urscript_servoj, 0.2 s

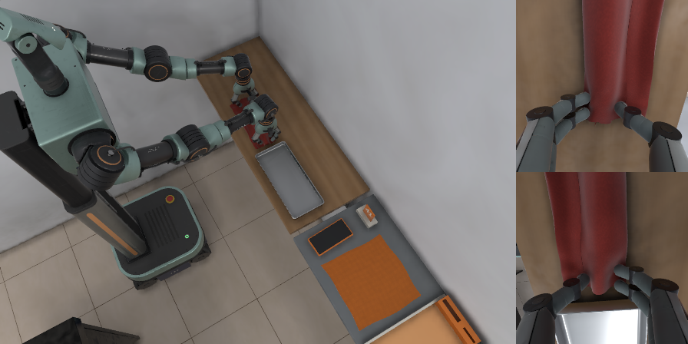R joints 47 -12 33 -8 -81 11, 625 -109 19, 0 1 -100, 100 -1 0, 32, tips 0 -25 146, 12 24 146, -12 24 146. L joints 53 -13 23 -8 -76 12, 632 94 19, 0 -1 -100, -100 0 0, 32, tips 0 25 145, 12 -24 147, -12 -24 147. Torso joints 826. Base. Camera 247 -857 1493, 17 39 -91, 89 -46 -3
servoj([0.8222, -0.2128, 0.5791, -0.1409, -1.4084, 0.1871]) # right
rq_move(190) # right
set_thumb([0.000, -0.025, 0.146]) # right
set_index([0.012, 0.024, 0.146]) # right
set_middle([-0.012, 0.024, 0.146]) # right
servoj([0.9186, -0.2299, 0.3957, -0.1376, -1.3221, 0.2136]) # left
rq_move(190) # left
set_thumb([0.000, 0.025, 0.145]) # left
set_index([0.012, -0.024, 0.147]) # left
set_middle([-0.012, -0.024, 0.147]) # left
set_torso([0.826])
set_base([0.000, 0.000, 0.0000])

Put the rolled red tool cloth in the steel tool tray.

servoj([0.8329, -0.2120, 0.5490, -0.1392, -1.3896, 0.1905]) # right
rq_move(201) # right
set_thumb([0.000, -0.021, 0.146]) # right
set_index([0.012, 0.020, 0.146]) # right
set_middle([-0.012, 0.021, 0.146]) # right
servoj([0.9421, -0.2278, 0.3424, -0.1324, -1.2932, 0.2180]) # left
rq_move(200) # left
set_thumb([0.000, 0.022, 0.145]) # left
set_index([0.012, -0.019, 0.147]) # left
set_middle([-0.012, -0.021, 0.147]) # left
